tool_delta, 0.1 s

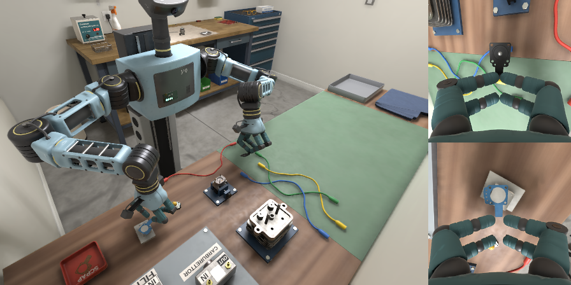R -163 583 373, 0 100 1, -88 0 47, 10, tips 19 -13 109, 19 13 109, -19 13 109, -19 -13 109. L 155 532 599, 13 93 -35, -63 35 69, 1, tips 19 8 109, 19 -9 109, -19 -8 108, -19 8 108. Base. Camera 1460, 1 63 78, 100 -2 0

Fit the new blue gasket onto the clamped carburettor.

R500500502500500500501t500500500i500500500m500500499r500500499 L500500500500500500499t500499500i500501499m500500500r500500500 B500500500
